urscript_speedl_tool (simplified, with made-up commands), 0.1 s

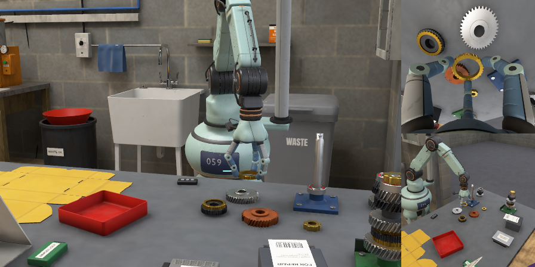R 134 382 1223, 0 100 0, 99 0 12, 58, tips 0 -39 146, 32 18 146, -31 17 146. Base. Camera 487, 0 22 98, 100 1 0

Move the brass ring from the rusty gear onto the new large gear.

speedl(in_tool([0.153, -0.015, -0.071, 0.00, 0.00, 0.00]), a=5)
rq_move(177)
set_thumb([0.000, 0.000, 0.000])
set_index([0.000, 0.000, 0.000])
set_middle([0.000, 0.000, 0.000])
set_base([0.000, 0.000, 0.00])
